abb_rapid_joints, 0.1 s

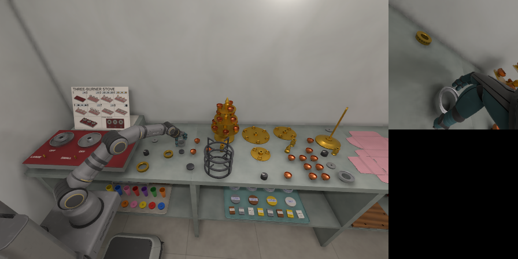R joints 41 55 5 60 3 29 -12, 571 -371 889, -1 0 -100, 87 -50 -1, 73, tips 13 -4 105, 18 82 105, 3 82 105. Torso joints 533. Base. Camera -298 -568 1678, 78 9 -61, 8 -100 -4
MoveAbsJ [41.1,54.9,4.8,60.0,3.2,29.1,-11.9], vmax, fine, tool0;
g_MoveTo 73.3;
Set_thumb [12.9,-3.7,104.6];
Set_index [17.6,82.4,105.3];
Set_middle [3.0,82.0,105.0];
Set_torso [533.1];
Set_base [0.0,0.0,0.0];

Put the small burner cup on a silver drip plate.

MoveAbsJ [41.1,55.2,4.9,60.0,3.2,28.8,-11.9], vmax, fine, tool0;
g_MoveTo 73.7;
Set_thumb [12.7,-4.1,104.3];
Set_index [17.6,82.2,105.4];
Set_middle [2.9,82.2,105.0];
Set_base [0.0,0.1,0.0];
